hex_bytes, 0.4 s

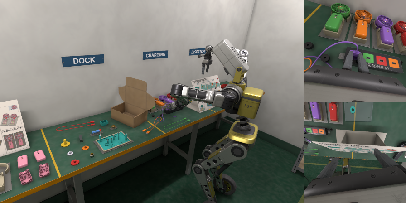R 515 396 1667, 0 100 0, 56 0 83, 110. L 184 676 1440, -49 62 62, 79 1 62, 16. Base. Camera 1507, 2 40 92, 100 -5 0

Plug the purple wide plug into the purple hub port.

8008008008008008000008567FF7BA800800800FEC800800800
